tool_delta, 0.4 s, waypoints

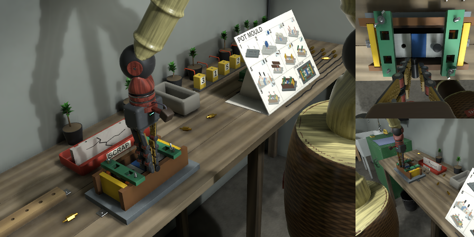R -114 593 845, 0 100 0, 64 0 77, 16. Camera 693, -3 49 87, 100 7 0

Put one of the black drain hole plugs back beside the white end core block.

R500500500500500500510
